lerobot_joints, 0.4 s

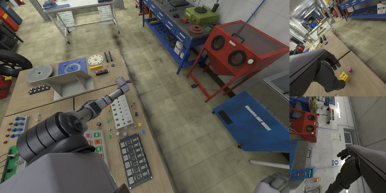R joints -11 52 135 154 46 -163, 509 -376 1269, 72 -62 -30, 67 53 52, 96, tips 15 -12 123, 26 105 124, 5 106 125, -16 106 122, -40 102 103. L joints 2 35 67 2 -57 71, 404 645 934, -1 -3 -100, -34 -94 3, 40, tips 15 -19 125, 23 -74 126, 5 -74 125, -11 -40 66, -27 -38 59. Torso joints 667. Base. Camera 201 51 1763, 31 38 -87, 78 -63 0
{"right_j1.pos": -11.4, "right_j2.pos": 51.5, "right_j3.pos": 134.7, "right_j4.pos": 154.2, "right_j5.pos": 46.1, "right_j6.pos": -163.1, "right_grip.pos": 100, "right_thumb_x.pos": 15.0, "right_thumb_y.pos": -12.1, "right_thumb_z.pos": 123.1, "right_index_x.pos": 25.9, "right_index_y.pos": 105.4, "right_index_z.pos": 124.4, "right_middle_x.pos": 5.0, "right_middle_y.pos": 106.4, "right_middle_z.pos": 125.3, "right_ring_x.pos": -16.1, "right_ring_y.pos": 106.2, "right_ring_z.pos": 121.7, "right_little_x.pos": -39.7, "right_little_y.pos": 102.0, "right_little_z.pos": 103.2, "left_j1.pos": 2.5, "left_j2.pos": 34.8, "left_j3.pos": 66.7, "left_j4.pos": 1.7, "left_j5.pos": -57.4, "left_j6.pos": 71.5, "left_grip.pos": 42, "left_thumb_x.pos": 14.7, "left_thumb_y.pos": -19.1, "left_thumb_z.pos": 124.6, "left_index_x.pos": 23.0, "left_index_y.pos": -74.5, "left_index_z.pos": 125.7, "left_middle_x.pos": 5.0, "left_middle_y.pos": -74.1, "left_middle_z.pos": 125.2, "left_ring_x.pos": -11.3, "left_ring_y.pos": -40.0, "left_ring_z.pos": 65.7, "left_little_x.pos": -27.0, "left_little_y.pos": -37.6, "left_little_z.pos": 59.2, "t1.pos": 667.4, "forward.pos": 0.0, "left.pos": 0.0, "turn_left.pos": 0.0}

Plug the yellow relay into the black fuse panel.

{"right_j1.pos": -11.4, "right_j2.pos": 51.5, "right_j3.pos": 134.7, "right_j4.pos": 154.2, "right_j5.pos": 46.1, "right_j6.pos": -163.0, "right_grip.pos": 100, "right_thumb_x.pos": 15.0, "right_thumb_y.pos": -12.0, "right_thumb_z.pos": 123.1, "right_index_x.pos": 25.9, "right_index_y.pos": 105.4, "right_index_z.pos": 124.4, "right_middle_x.pos": 5.0, "right_middle_y.pos": 106.3, "right_middle_z.pos": 125.3, "right_ring_x.pos": -16.1, "right_ring_y.pos": 106.2, "right_ring_z.pos": 121.8, "right_little_x.pos": -39.7, "right_little_y.pos": 102.0, "right_little_z.pos": 103.2, "left_j1.pos": 6.9, "left_j2.pos": 32.5, "left_j3.pos": 59.9, "left_j4.pos": -4.7, "left_j5.pos": -62.9, "left_j6.pos": 84.6, "left_grip.pos": 42, "left_thumb_x.pos": 14.8, "left_thumb_y.pos": -20.1, "left_thumb_z.pos": 124.1, "left_index_x.pos": 23.0, "left_index_y.pos": -73.6, "left_index_z.pos": 125.6, "left_middle_x.pos": 5.0, "left_middle_y.pos": -73.5, "left_middle_z.pos": 125.5, "left_ring_x.pos": -11.5, "left_ring_y.pos": -40.0, "left_ring_z.pos": 65.8, "left_little_x.pos": -27.3, "left_little_y.pos": -37.5, "left_little_z.pos": 58.7, "t1.pos": 667.4, "forward.pos": -0.1, "left.pos": 0.0, "turn_left.pos": 0.0}
